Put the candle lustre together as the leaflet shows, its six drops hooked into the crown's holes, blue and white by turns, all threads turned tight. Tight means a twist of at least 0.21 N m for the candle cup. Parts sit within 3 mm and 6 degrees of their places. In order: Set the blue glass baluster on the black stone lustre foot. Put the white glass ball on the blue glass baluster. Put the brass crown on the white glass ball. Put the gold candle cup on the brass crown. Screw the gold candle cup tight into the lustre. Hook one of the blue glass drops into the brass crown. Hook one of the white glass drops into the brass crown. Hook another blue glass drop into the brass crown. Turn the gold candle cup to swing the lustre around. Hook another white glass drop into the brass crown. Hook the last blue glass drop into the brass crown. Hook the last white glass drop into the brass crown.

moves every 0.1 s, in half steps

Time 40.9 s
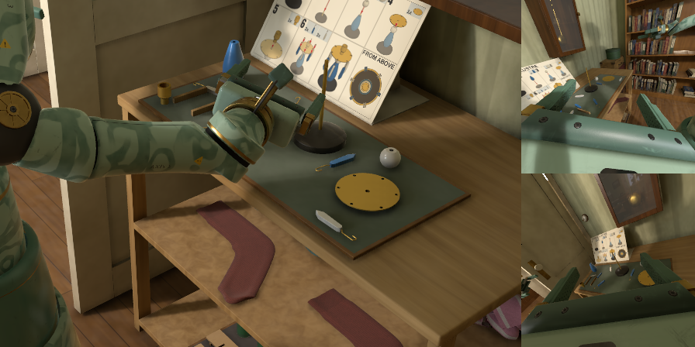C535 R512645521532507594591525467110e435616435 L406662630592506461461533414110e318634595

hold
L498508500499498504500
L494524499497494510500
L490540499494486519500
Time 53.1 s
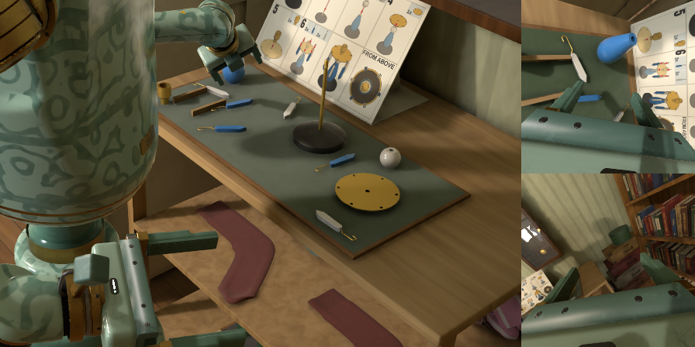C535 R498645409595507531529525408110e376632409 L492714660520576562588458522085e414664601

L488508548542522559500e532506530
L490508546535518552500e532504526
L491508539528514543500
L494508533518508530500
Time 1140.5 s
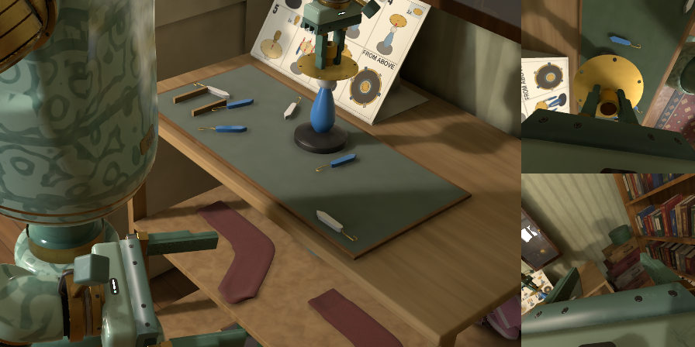C535 R498645409595507531529525408110e376632409 L537689621500600499420499440029e491581642

L500500502500500500490
L500500502500500500490
L500500500500500500490
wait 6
L498502502
hold
hold
L498502500500500500515
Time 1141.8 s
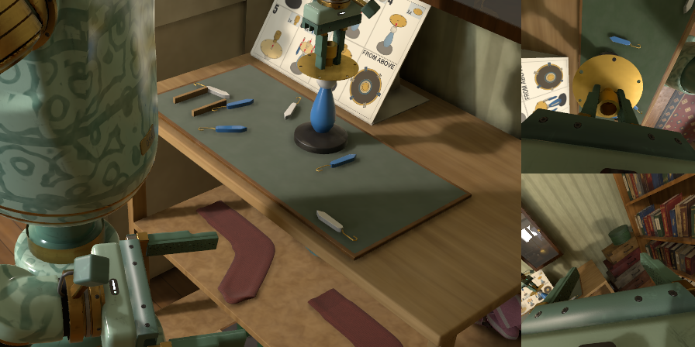C535 R498645409595507531529525408110e376632409 L537689621500600499420499440029e491582642

L500500500
hold
L500500502
L500500500500500500460
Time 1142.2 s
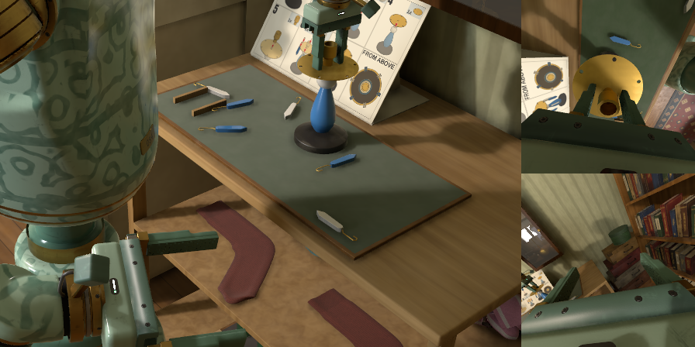C535 R498645409595507531529525408110e376632409 L537689621500600499420499440044e491581642

L500500500500500500460
L500500500500500500460
L500500500500500500490
L500500500500500500490
L500500500500500500490
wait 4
L498502500
hold
hold
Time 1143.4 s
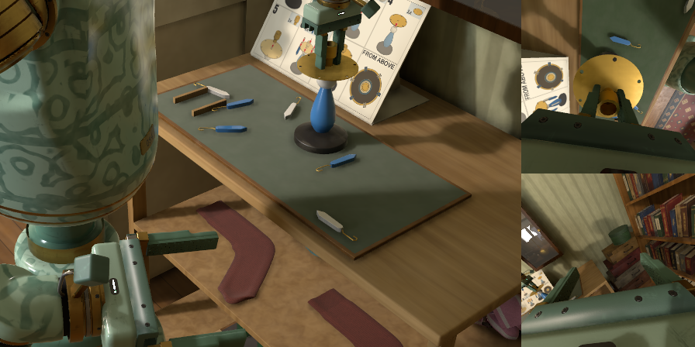C535 R498645409595507531529525408110e376632409 L537689621500600499420499440029e492581642

L500502500500500500515
L500500500
hold
hold
L498500500500500500460
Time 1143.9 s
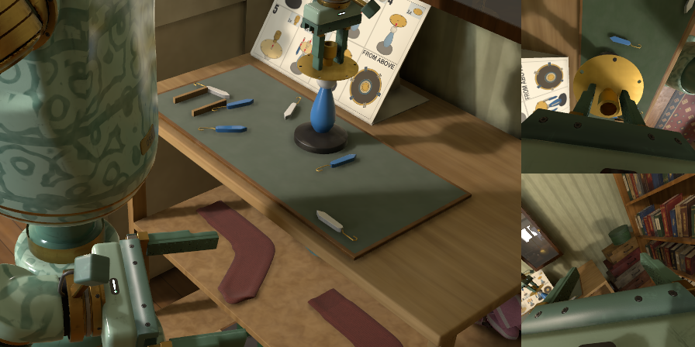C535 R498645409595507531529525408110e376632409 L537689621500600499420500440044e492581642

L498500500500500500460
L498500500500500500468
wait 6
L500502500
hold
hold
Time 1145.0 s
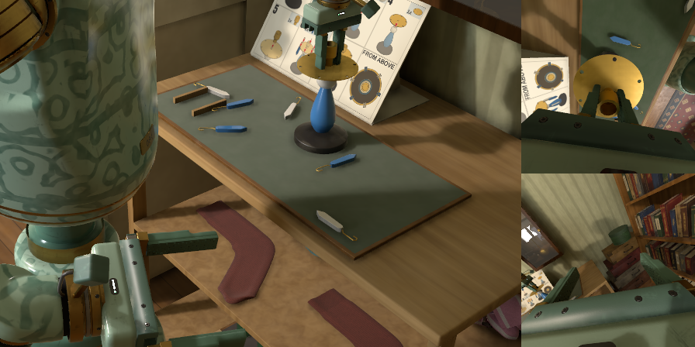C535 R498645409595507531529525408110e376632409 L537689621500600499420500440029e492581642

hold
L498502500500500500515
L498500500
hold
hold
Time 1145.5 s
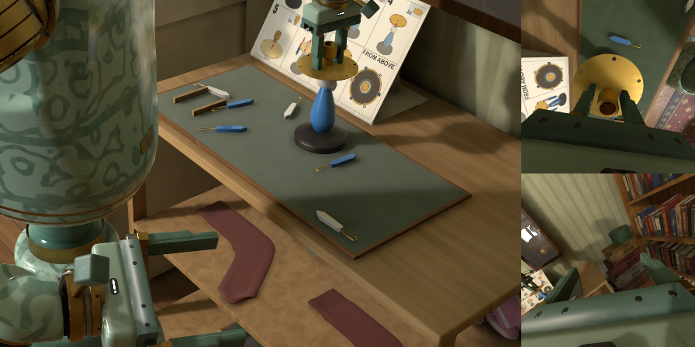C535 R498645409595507531529525408110e376632409 L537689621500600499420500440044e491581642

L502500502500500500460
L502500502500500500460
L500500500500500500465
hold
hold
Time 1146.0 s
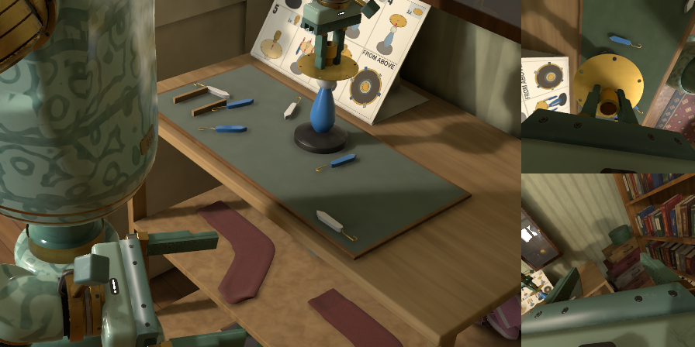C535 R498645409595507531529525408110e376632409 L537689621500600499420500440029e492581642

hold
hold
L500502500
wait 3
L500502500500500500515
L500500500
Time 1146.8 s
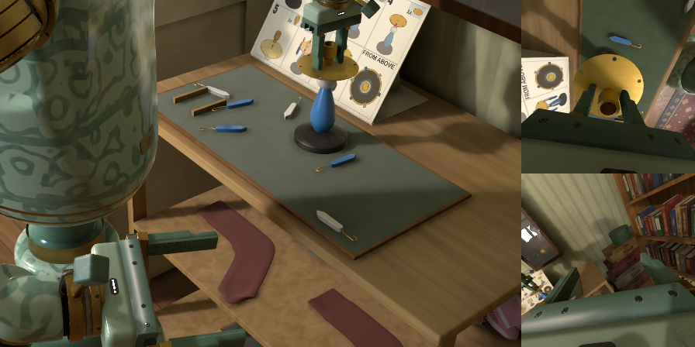C535 R498645409595507531529525408110e376632409 L537689621500600499420500440044e492581642

hold
hold
L500500500500500500460
L500500500500500500460
L500500500500500500461
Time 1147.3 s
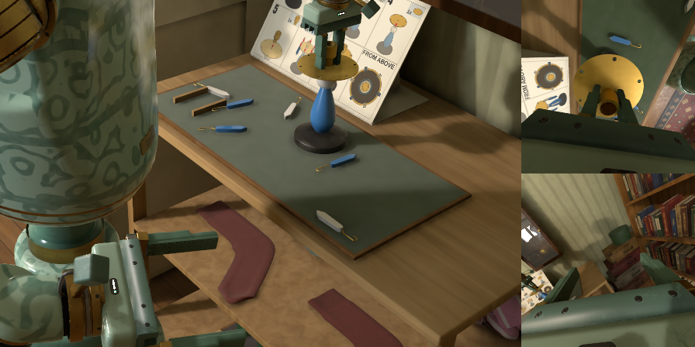C535 R498645409595507531529525408110e376632409 L537689621500600499420500440029e492581642

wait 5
L500502500
hold
hold
L500502500500500500515
hold
L498500500
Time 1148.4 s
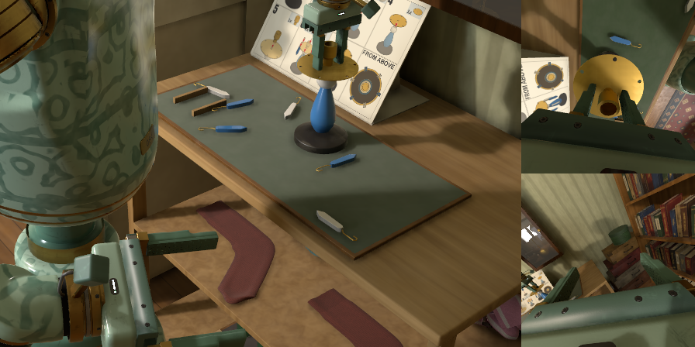C535 R498645409595507531529525408110e376632409 L537689621500600499420500440044e492581642

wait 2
L500500500
L500500500500500500460
L500500500500500500460
L500500500500500500468
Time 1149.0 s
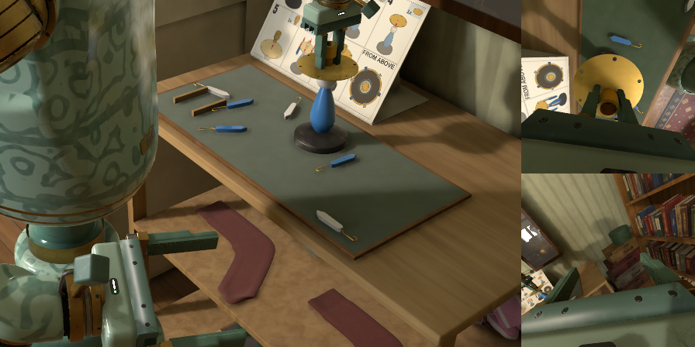C535 R498645409595507531529525408110e376632409 L537689621500600499420500440029e492581642

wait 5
L500502500
hold
hold
L500502500500500500515
L500500500
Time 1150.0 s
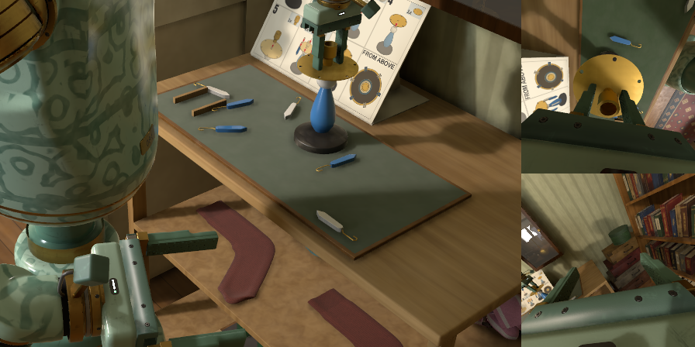C535 R498645409595507531529525408110e376632409 L537689621500600499420500440044e492581642

hold
hold
L500500500498500498460
L500500500500500498460
L500500500500500500460
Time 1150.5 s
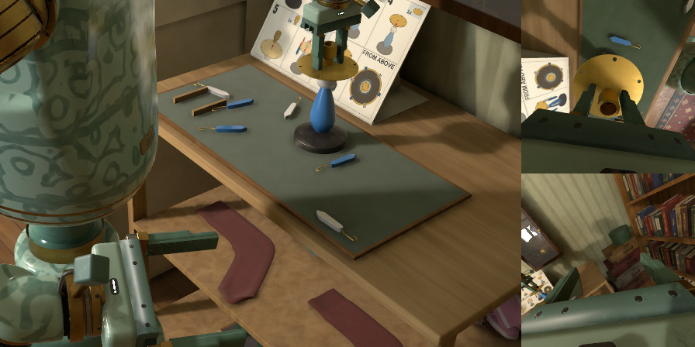C535 R498645409595507531529525408110e376632409 L537689621501600499420500440044e491581642

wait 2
L498500502500500500490
L498500502500500500490
L498500500500500500490
hold
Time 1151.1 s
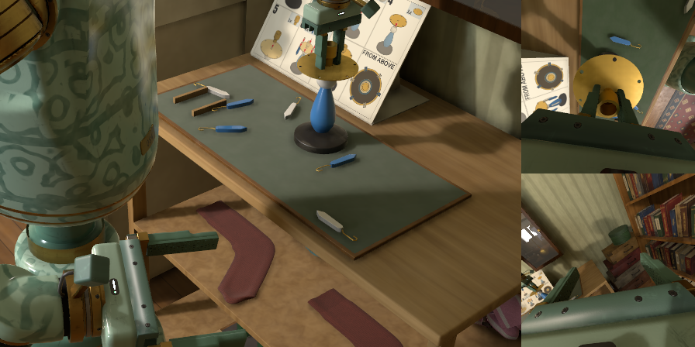C535 R498645409595507531529525408110e376632409 L537689621500600499420500440029e492581642

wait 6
L500502502
hold
hold
hold
L498502500500500500515
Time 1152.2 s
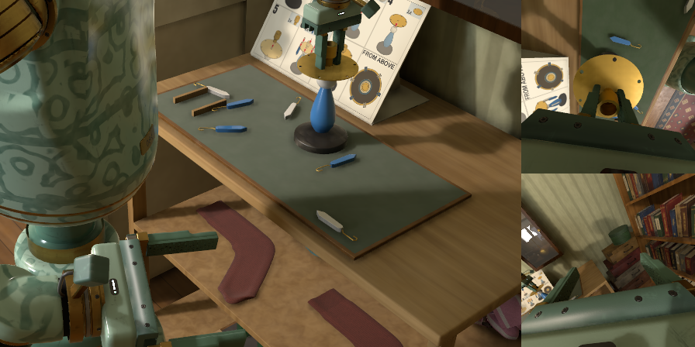C535 R498645409595507531529525408110e376632409 L537689621500600499420500440029e492581642

L498500500
hold
hold
L502500500500500500460
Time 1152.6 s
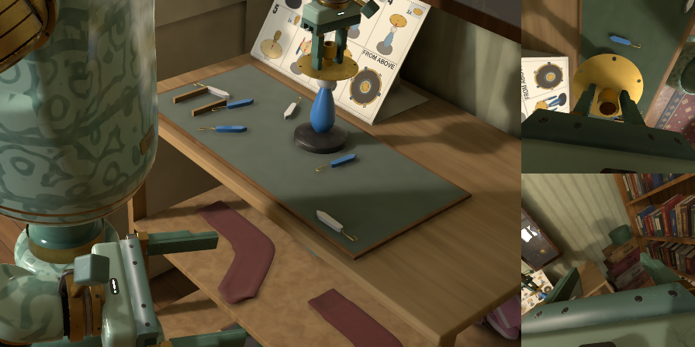C535 R498645409595507531529525408110e376632409 L537689621500600499420500440044e491581642

L502500502500500500460
L500500502500500500465
hold
L500500500
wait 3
L500502500
hold
hold
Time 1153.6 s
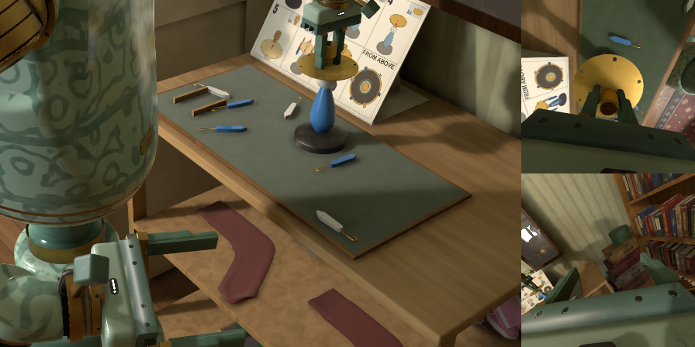C535 R498645409595507531529525408110e376632409 L537689621500600499420500440029e492581642

L500502500500500500515
L500500500
Le495504505
hold
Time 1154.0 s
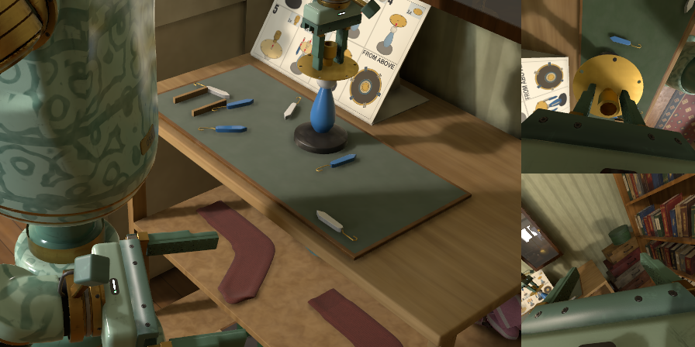C535 R498645409595507531529525408110e376632409 L537689621500600499420500440044e491582642

hold
hold
L500500500500500500460
L500500500500500500460
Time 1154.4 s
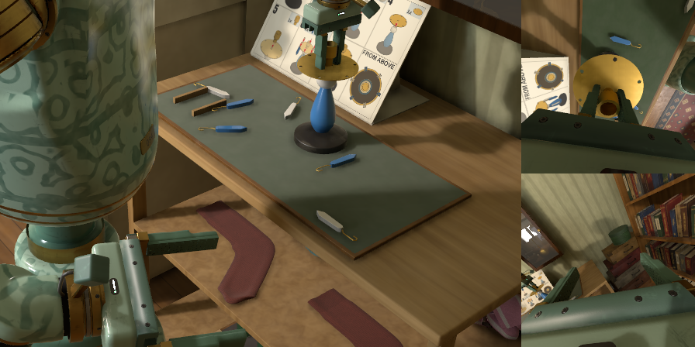C535 R498645409595507531529525408110e376632409 L537689621500600499420500440029e491582642

L498500500500500500470
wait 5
L500502500
hold
hold
hold
L500502500500500500515
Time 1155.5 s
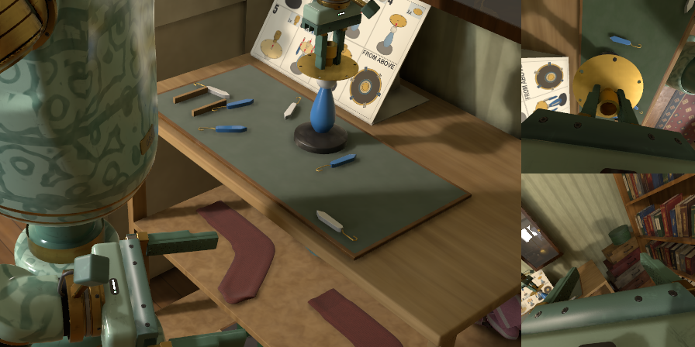C535 R498645409595507531529525408110e376632409 L537689621500600499420500440029e491582642

hold
L498500500
hold
L500500500500500500460
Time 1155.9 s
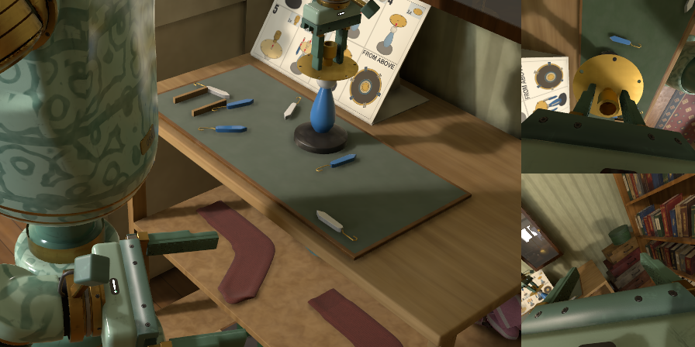C535 R498645409595507531529525408110e376632409 L537689621500600499420500440042e491582642

L500500500500500500460
L500500500498500500471
hold
hold
hold
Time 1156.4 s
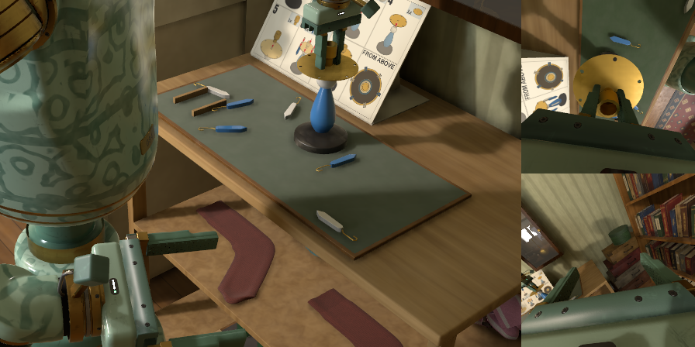C535 R498645409595507531529525408110e376632409 L537689621500600499420500440029e491582643

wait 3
L500502500
L500502500500500500500
hold
hold
L500502500500500500515
hold
hold
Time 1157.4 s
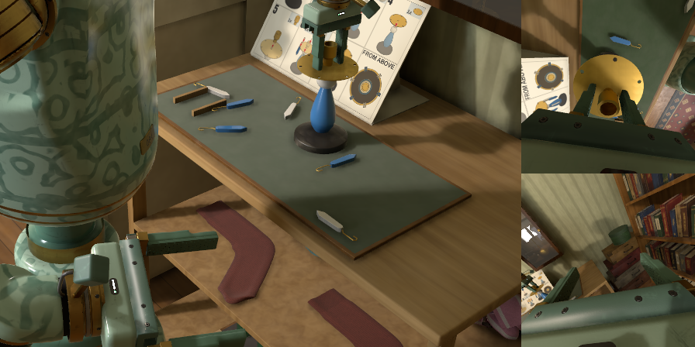C535 R498645409595507531529525408110e376632409 L537689621500600499420500440044e491582642

L498500500
L498500500500500500460
L500500500500500500460
L500500500500500500471
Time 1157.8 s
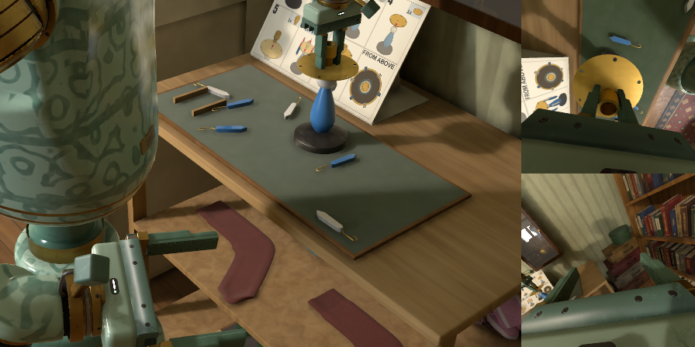C535 R498645409595507531529525408110e376632409 L537689621500600499420500440029e491582642

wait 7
L500502500
hold
hold
L500502500500500500515
hold
L500500500
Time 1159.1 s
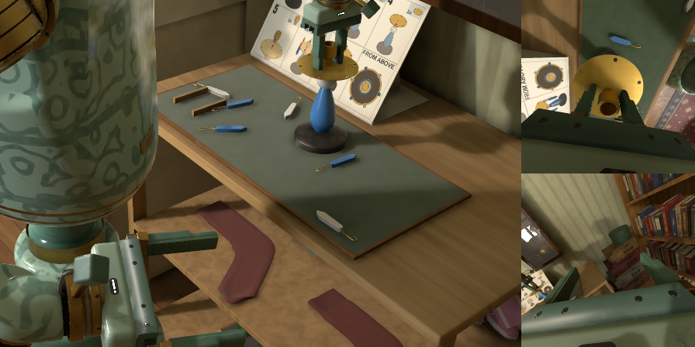C535 R498645409595507531529525408110e376632409 L537689621500600499420500440044e491582642

hold
hold
L498500500500500500460
L500500500500500500460
L500500500500500500460
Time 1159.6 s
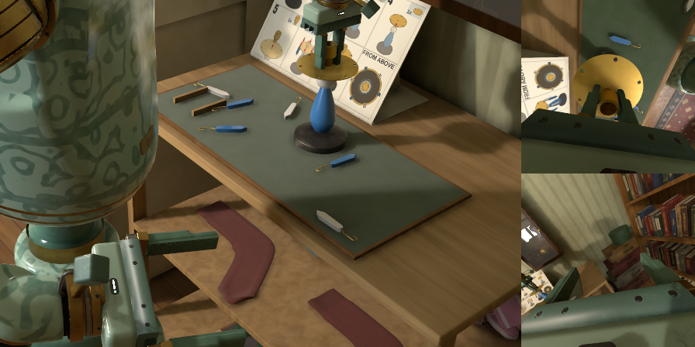C535 R498645409595507531529525408110e376632409 L537689621500600499420500440029e491582642

L500500500500500500490
L500500500500500500490
L500500500500500500490
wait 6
L500502500
hold
hold
L500502500500500500515
L500500500
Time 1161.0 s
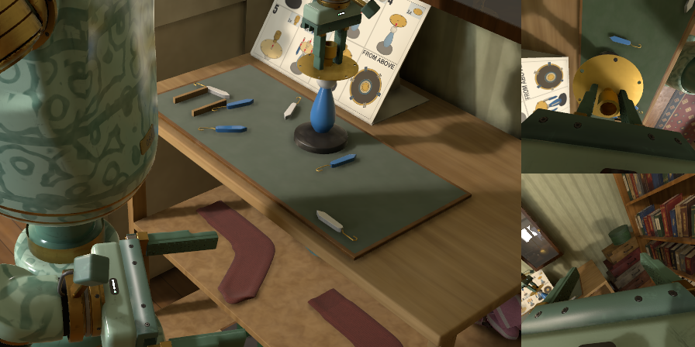C535 R498645409595507531529525408110e376632409 L537689621500600499420500440044e491582642

hold
hold
L498500500500500500460
L498500500500500500460
L500500500500500500461
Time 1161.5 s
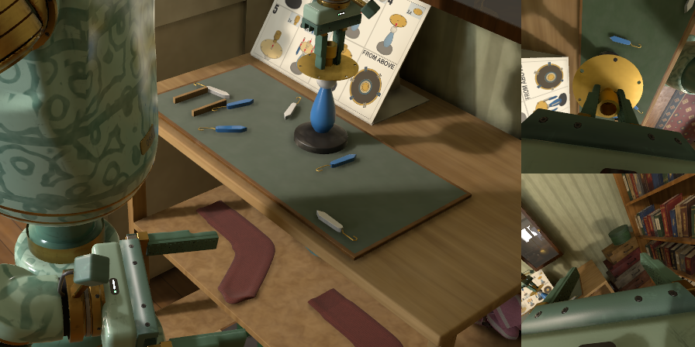C535 R498645409595507531529525408110e376632409 L537689621500600499420500440029e491582642

hold
hold
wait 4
L500500500500500500515
hold
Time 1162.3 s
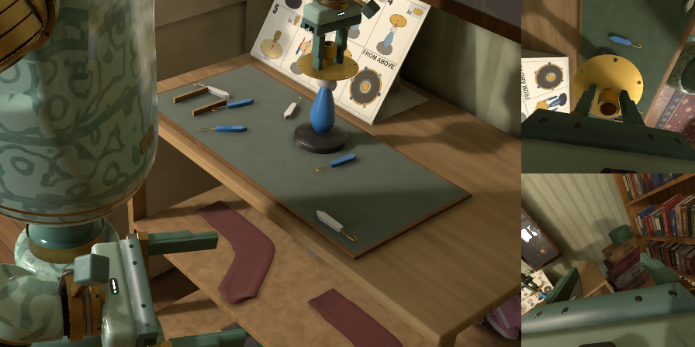C535 R498645409595507531529525408110e376632409 L537689621500600499420500440044e491582642

hold
hold
L498500500500500500460
L500500500500500500460
L500500500500500500460
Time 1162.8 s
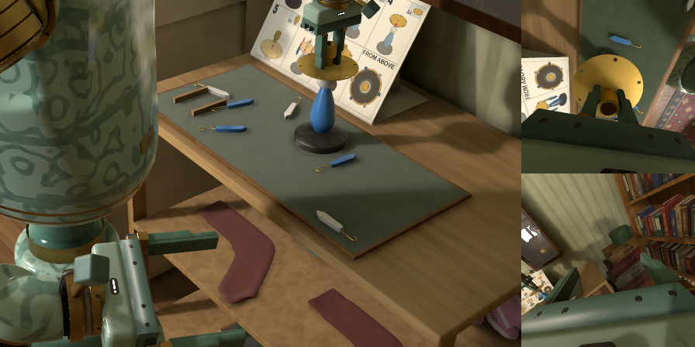C535 R498645409595507531529525408110e376632409 L537689621500600499420500440029e491582642

L500500500500500500490
L500500500500500500490
L500500500500500500490
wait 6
L500502500
hold
hold
L500502500500500500515
L500500500
hold
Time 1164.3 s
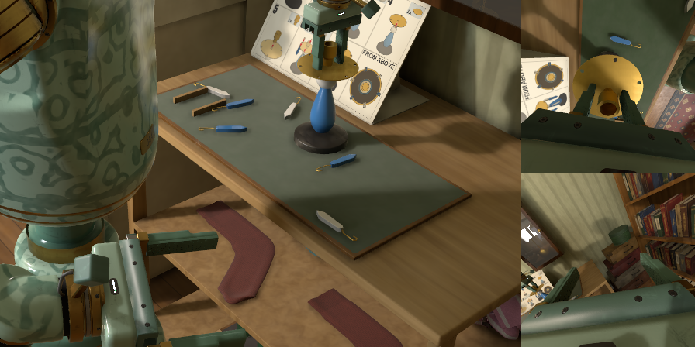C535 R498645409595507531529525408110e376632409 L537689621500600499420500440044e492582642

hold
L498500500500500498460
L498500500500500500460
L500500502498500500460
L500500502498500500490
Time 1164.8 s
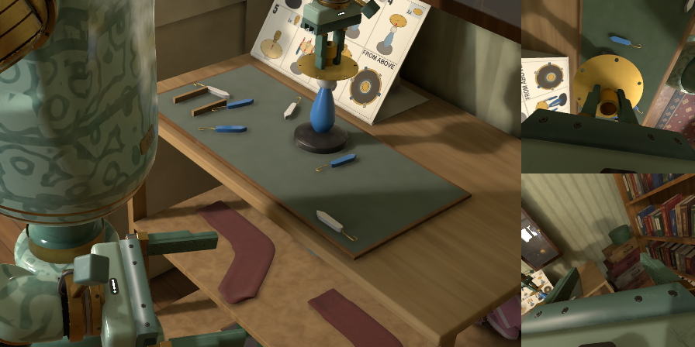C535 R498645409595507531529525408110e376632409 L537689621500600499420499440029e491582642

L500500500500500500490
L500500500500500500490
L500500500500500500500
hold
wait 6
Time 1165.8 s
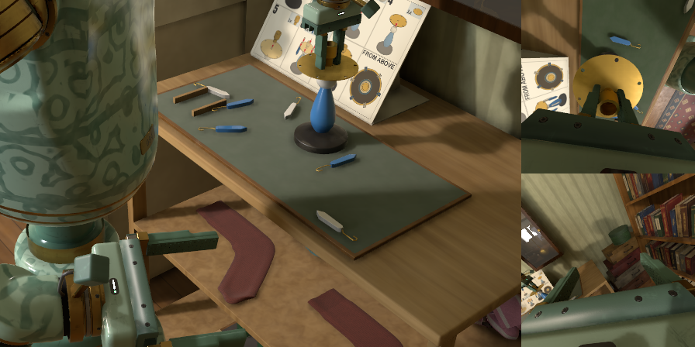C535 R498645409595507531529525408110e376632409 L537689621500600499420500440029e491582642

L498502500500500500515
L498500500
hold
L500500502
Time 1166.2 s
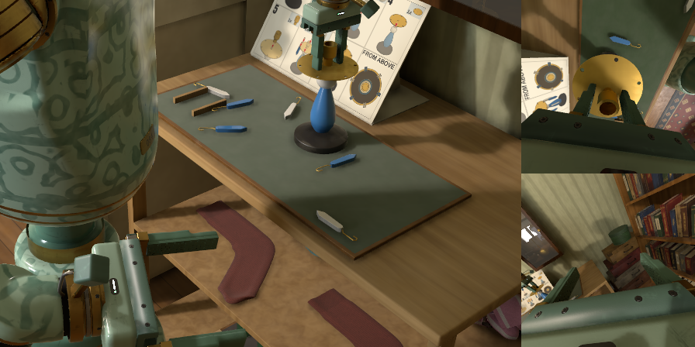C535 R498645409595507531529525408110e376632409 L537689621500600499420500440044e491582642

L500500502500500500460
L500500500500500500460
L500500500500500500460
L500500500500500500490
L500500500500500500490
L500500500500500500490
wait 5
L500502500
hold
hold
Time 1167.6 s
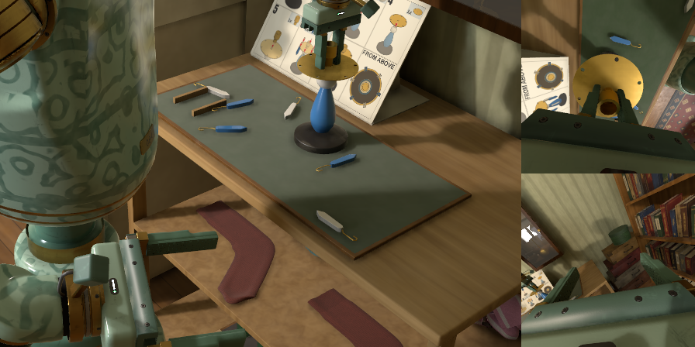C535 R498645409595507531529525408110e376632409 L537689622500600499420500440029e491582642

L500502500500500500515
hold
hold
L500500500
L500500500500500500460
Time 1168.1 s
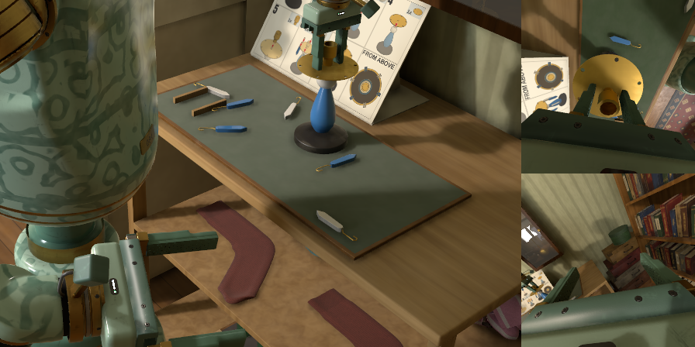C535 R498645409595507531529525408110e376632409 L537689621500600499420500440044e491582642

L500500500500500500460
L500500500500500500471
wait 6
L500502500
hold
hold
L500502500500500500515
